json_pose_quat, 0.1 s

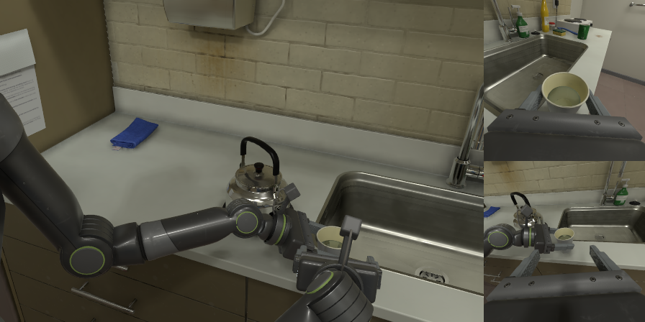R 628 -42 158, 52 75 -41, 82 -57 -1, 100. L 716 74 64, 87 -32 -37, -34 -94 0, 78. Camera 255 -524 661, 34 81 -48, 93 -37 2
{"right": {"position": [0.628, -0.042, 0.158], "rotation": [0.254, -0.744, -0.387, -0.482], "gripper": 0.100}, "left": {"position": [0.716, 0.074, 0.064], "rotation": [0.098, 0.816, -0.145, 0.551], "gripper": 0.078}}

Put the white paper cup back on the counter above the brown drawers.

{"left": {"position": [0.720, 0.072, 0.063], "rotation": [0.097, 0.816, -0.145, 0.552]}}
